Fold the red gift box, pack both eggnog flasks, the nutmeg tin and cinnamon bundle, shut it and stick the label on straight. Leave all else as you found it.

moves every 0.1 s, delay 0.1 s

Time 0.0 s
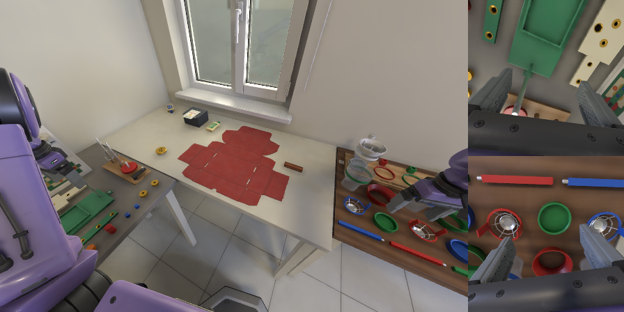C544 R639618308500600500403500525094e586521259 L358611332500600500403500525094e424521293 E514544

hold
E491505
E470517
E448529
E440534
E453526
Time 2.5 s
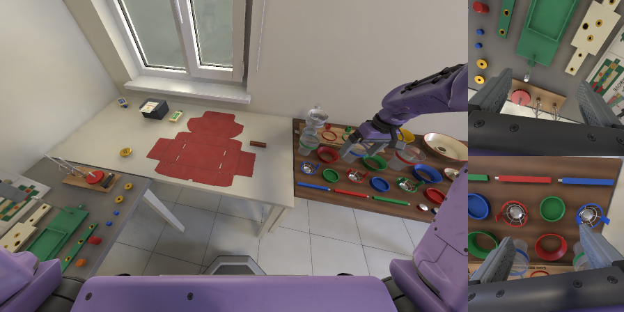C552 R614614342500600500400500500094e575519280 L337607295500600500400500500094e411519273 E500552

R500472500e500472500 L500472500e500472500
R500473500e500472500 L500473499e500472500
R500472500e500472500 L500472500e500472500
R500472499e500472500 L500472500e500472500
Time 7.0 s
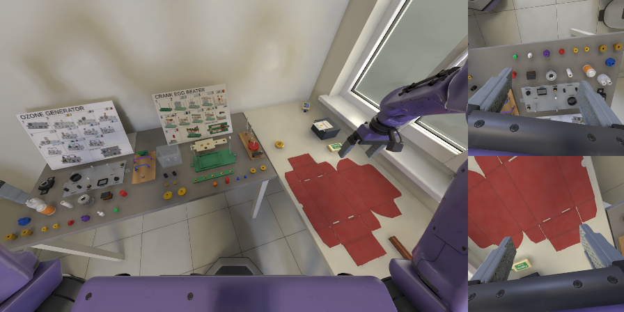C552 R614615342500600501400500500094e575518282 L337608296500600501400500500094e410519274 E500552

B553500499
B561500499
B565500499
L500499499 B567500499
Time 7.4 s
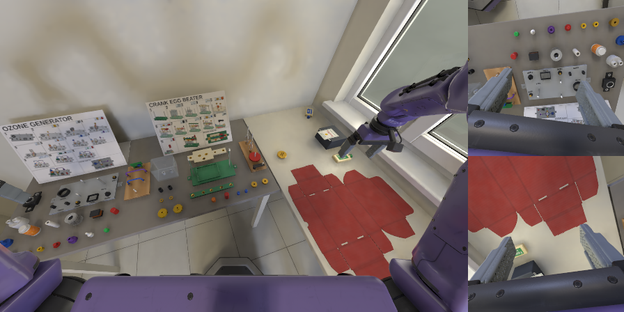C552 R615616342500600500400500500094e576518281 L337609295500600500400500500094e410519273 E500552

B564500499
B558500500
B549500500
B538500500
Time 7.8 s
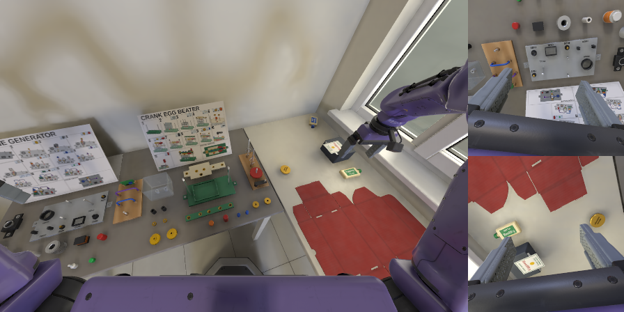C552 R615616341500600500400500500094e575518277 L337609295500600500400500500094e410519269 E500552

B525500499
hold
B502500495
B499500488
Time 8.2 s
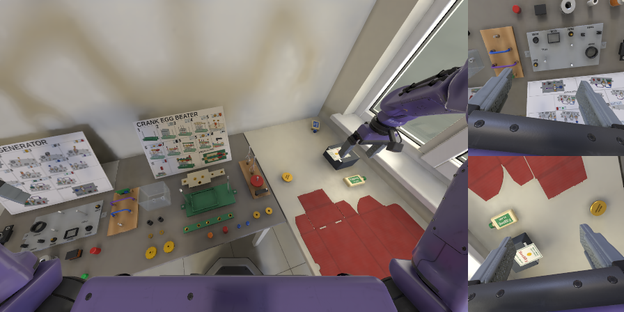C552 R615616341500600499400500500094e575518280 L337609295500600499400500500094e410519272 E500552

B500500477
L501500502 B500500468
R502502502 L502500504 B500500459
B500500451
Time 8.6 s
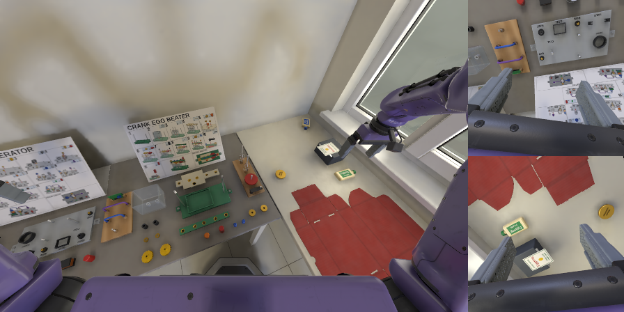C552 R615616342500600500400500500094e575518282 L337609295500600500400500500094e410519272 E500552

L502499500 B500500442
L501499499 B500500435
B500500429
R501500500 B500500425
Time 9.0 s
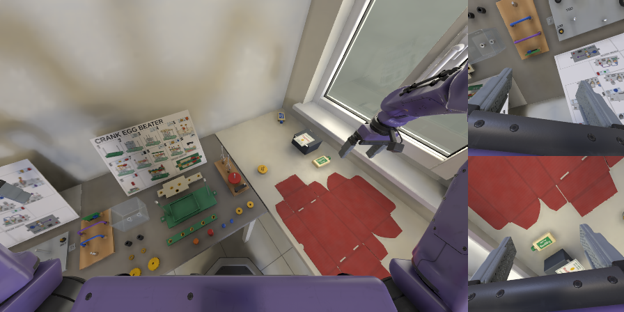C552 R615616342500600500400500500094e574518283 L337608296500600500400500500094e409519271 E500552

B500500420
L501500501 B500500417
L501499500 B500500414
B500500413
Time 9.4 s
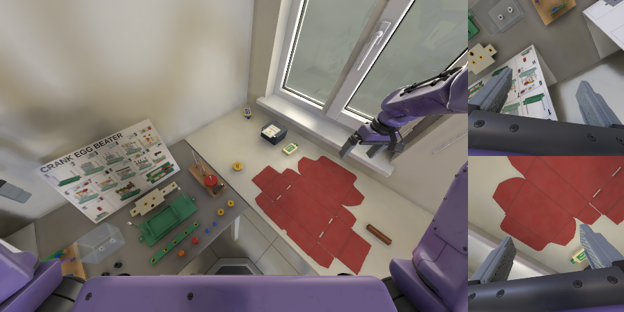C552 R615616341500600500400500500094e574518283 L337609296500600500400500500094e409519270 E500552

R501500499 B500500413
B500500414
B500500416
B500500418
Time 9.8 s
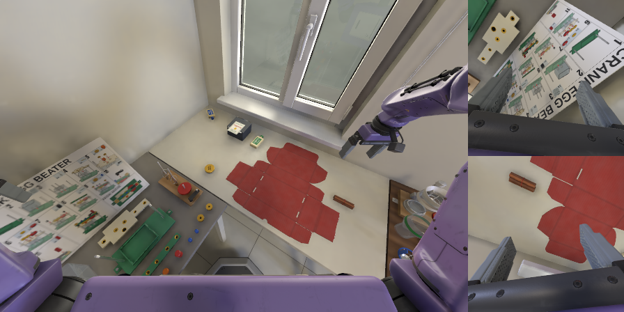C552 R615616341500600500400500500094e574518283 L337608296500600500400500500094e409519270 E500552

B500500423
R499500500 B500500428
B500500435
L499500499 B500500441
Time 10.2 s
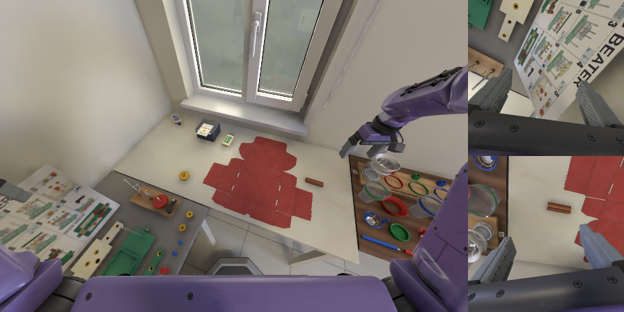C552 R615616341500600500400500500094e574518282 L337608296500600500400500500094e409519271 E500552

B500500449
L499500498 B500500457
R499499500 B500500466
B500500475
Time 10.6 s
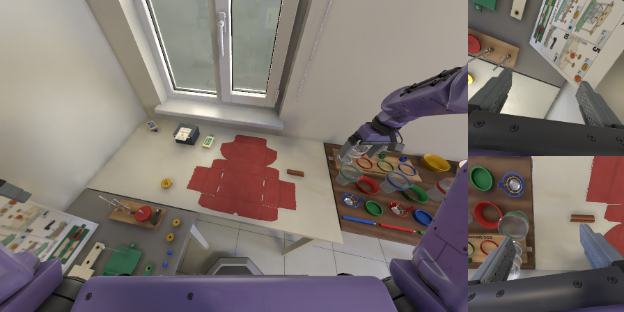C552 R615616341500600500400500500094e575518281 L337608296500600500400500500094e410519272 E500552

B500500485
R498500501 L498501498
hold
hold
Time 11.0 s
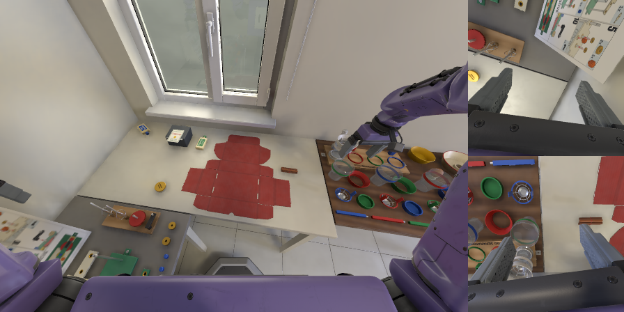C552 R615616342500600500400500500094e575518281 L337608296500600500400500500094e410519273 E500552

L500500500
hold
R501500500
hold
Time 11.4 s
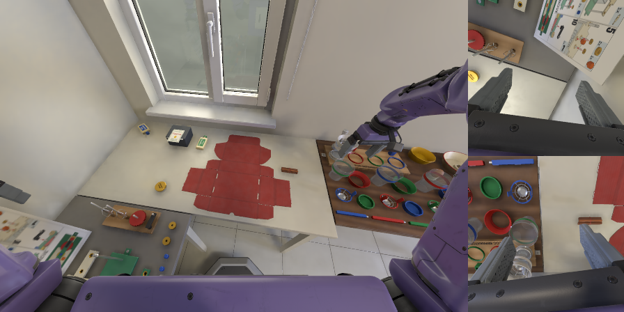C552 R614616342500600500400500500094e575518281 L337609295500600500400500500094e410519273 E500552

hold
L503501501500500500460
L521504507501501500460
L543508513503502500460
L560510519504503500460
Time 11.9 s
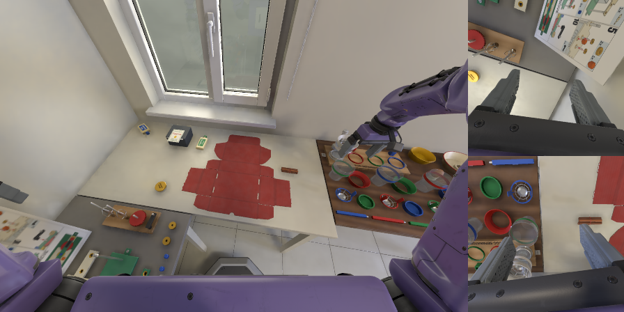C552 R615616342500600500400500500094e576518281 L339609296500600500400500500059e411518273 E500552

L568511521505504500460e543484498
L570512521505504499478e544487498
L569513521505504499500e542489496
L568513521504503499500e540490494
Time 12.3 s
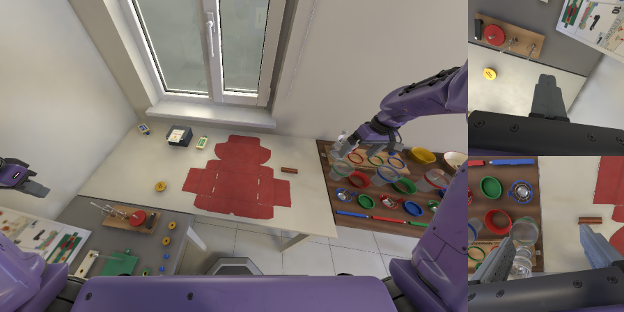C552 R614616342500600500400500500094e575518281 L356612301500600505400499503000e424513273 E500552

L568513521504503499500e538492492
L569513521504503499500e537493492
L569512521505504499500e535495491
L569512521505504499500e534496491
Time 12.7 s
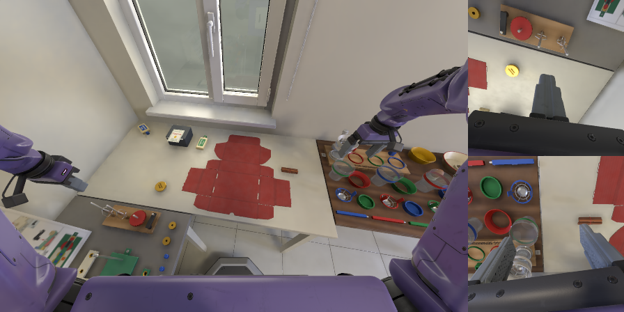C552 R615616342500600500400500500094e575518281 L381617309500600510400500507000e438510271 E500552

L569512521505504499500e532498490
L569513521505504499500e530499491
L569513522505503498500e528501491
L569513522505503498500e521500491
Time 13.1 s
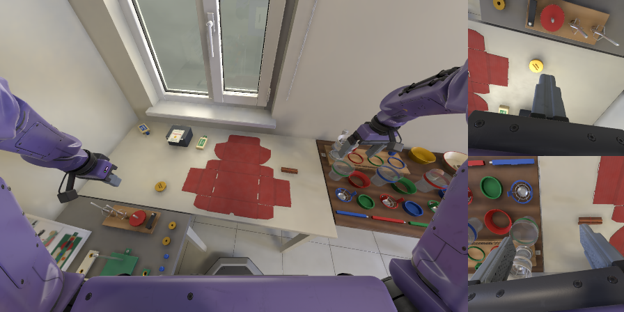C552 R615616342500600500400500500094e575518281 L403621316501599515401499512000e449509268 E500552

L565512521505503498500e514499491
L548508515e507498493
L527504509502502499500e502498496
hold
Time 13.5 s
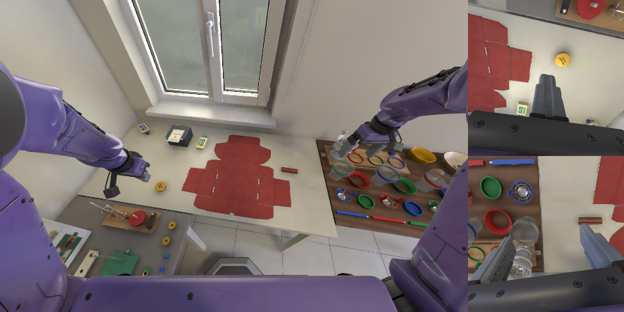C552 R614616342500600500400500500094e575518281 L423625323502598520401499515000e456510265 E500552

hold
hold
hold
L500499500
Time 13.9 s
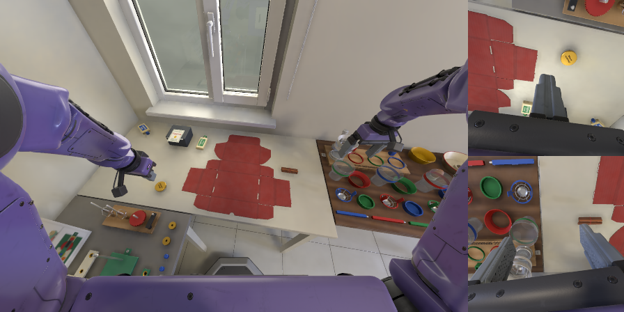C552 R615616342500600500400500500094e576518281 L426625323503598520401500516000e456509265 E500552

hold
L501502498499500500500
L504508493496501499500
L510516485492502498500e496503509
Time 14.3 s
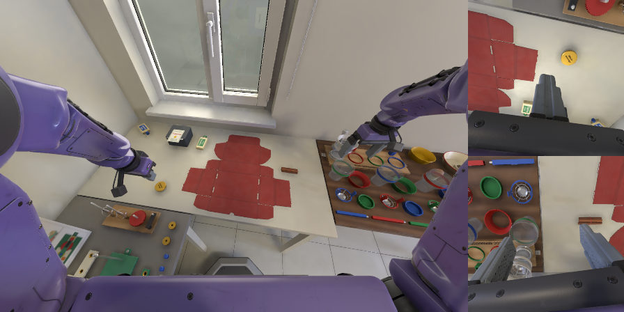C552 R615616342500600500400500500094e575518281 L426625323503598520401500516000e455509265 E500552

L517525476487504497500e492505514
L523533465482506496500e488507519
L527539454476507495500e486511525
L530541442471509495500e484515530
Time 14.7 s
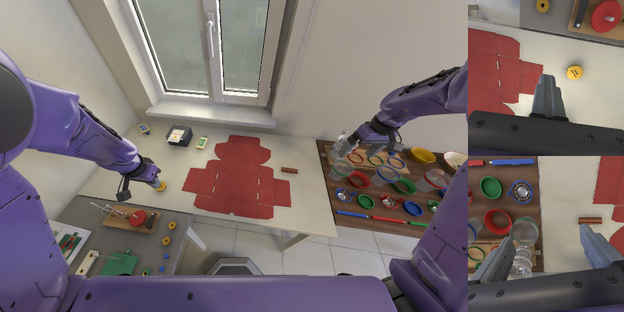C552 R615616342500600500400500500094e575518281 L431632317506599508402505519000e454511269 E500552

L532541432467510496500e482519534
L532538422465513497500e480524537
L530534416463515498500e477529540
L526527412462517499500e474535542
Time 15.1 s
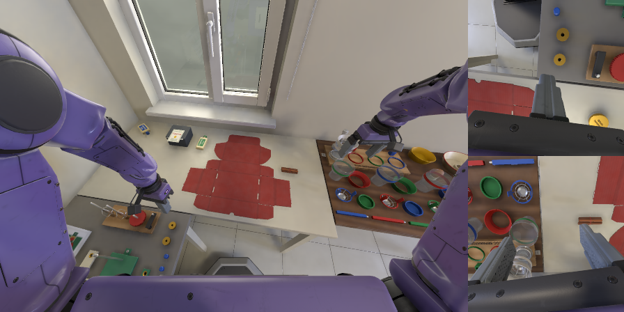C552 R615616342500600500400500500094e575518281 L441645296510596473405517526000e448516279 E500552

L521520412463519501500e472541542
L516515417466522502500e470547541
L512511425471524502500e468553538
L510511436478525502500e466558534
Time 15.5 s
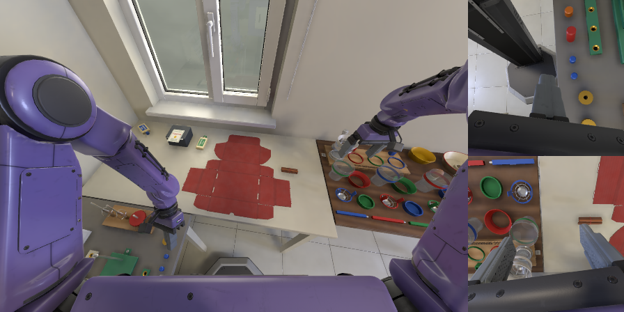C552 R615616342500600500400500500094e575518281 L449653268500576436411530535000e440529293 E500552

L509513448486525501500e465562529
L512517461494524499500e465567523
L516522474503521497500e465567517
L523528487511516495500e465569510
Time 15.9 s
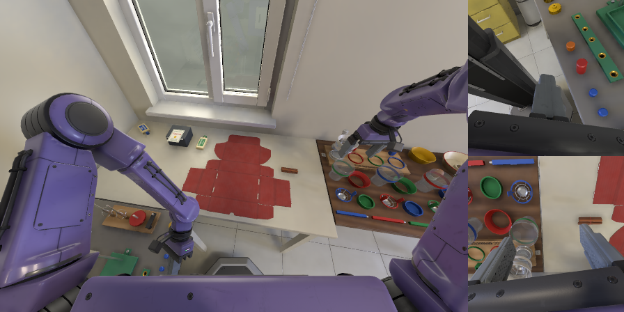C552 R615616342500600500400500500094e575518281 L452657249479561424423538552000e429548303 E500552

L530532499518510494500e465568504
Re500499501 L536534509524504492500e466569496
L540533519529497490500e466565489
L543531529532492489500e468562484
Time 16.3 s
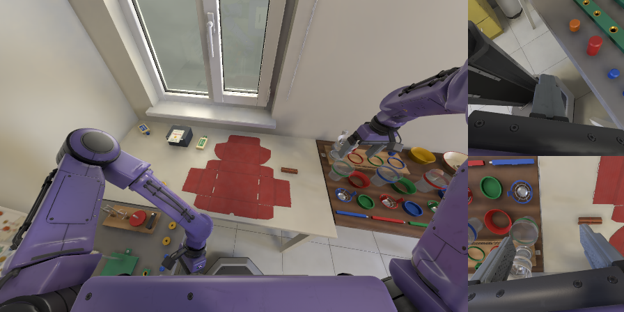C552 R615616342500600500400500500094e575518281 L460667246472573438435533568000e418571305 E500552

L543526538535487488500e471556480
L542519546536483488500e473553476
L538512552536479488500e475547474
L532506556535476489500e477543472
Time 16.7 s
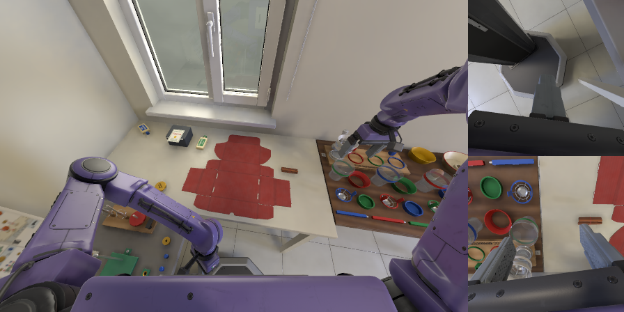C552 R615616342500600500400500500094e575518281 L474676257487593466430515570000e409590300 E500552

L524500558534474489500e479536472
L517495557532473490500e481532472
L510491554529473490500e483527473
L504489550526475491500e485521476
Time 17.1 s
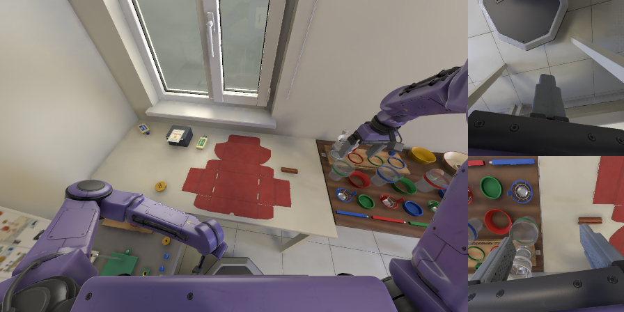C552 R615616342500600500400500500094e575518281 L483677275503600502414501551000e402603291 E500552

L499488544523478493500e487517479
L496488536519481494500e490514482
L495490528515485495500e493511485
L495492520511489497500e494508489
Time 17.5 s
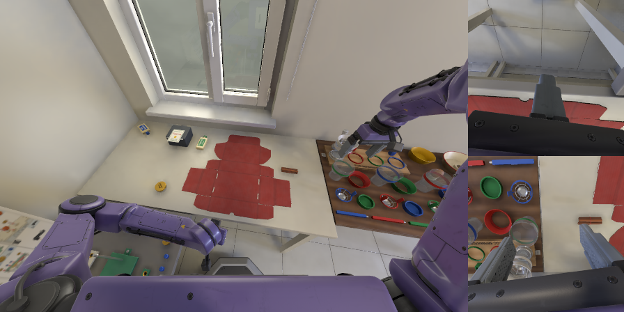C552 R615616342500600500400500500094e575518281 L484674290507595530403499526000e397609284 E500552

L497495512507494498500
L499497506504497499500
hold
hold
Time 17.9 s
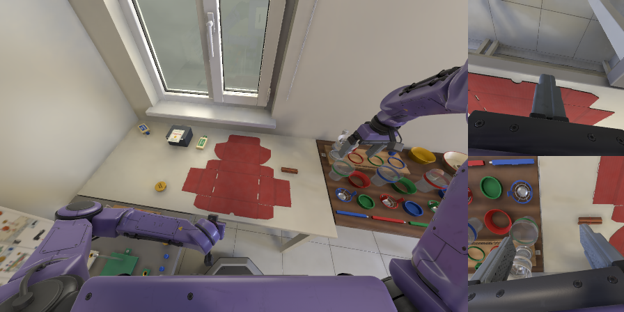C552 R615616342500600500400500500094e575518281 L483671295507592540401500516000e396611281 E500552

hold
hold
R497503500499499500500
R492508499497498500500
R484517499495497501500e501506507
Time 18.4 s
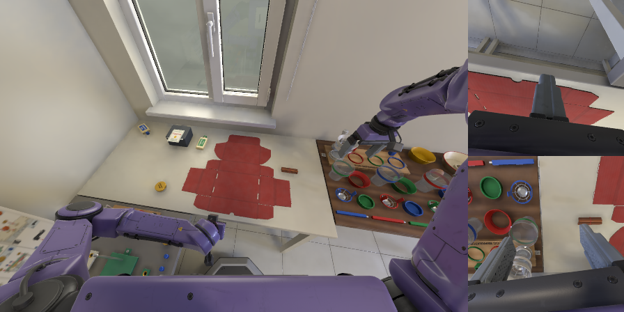C552 R614616342500600500400500499094e575518281 L483671296507591540401500516000e396611281 E500552

R476526497492495501500e503510511
R467536495489493502500e505514514
R459544492487491502500e504519519
R450550489485490503500e504524522
